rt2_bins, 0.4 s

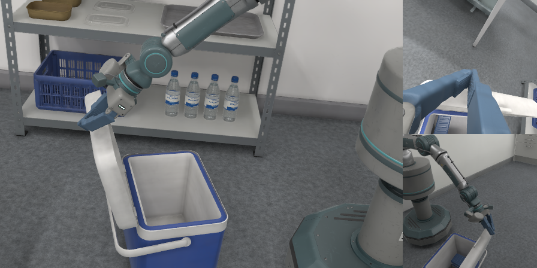R -37 872 565, -5 64 -76, 97 22 12, 0. Camera -1029 654 1169, 85 -6 -52, 0 -99 11

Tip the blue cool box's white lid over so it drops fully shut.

0 128 127 100 129 128 128 255
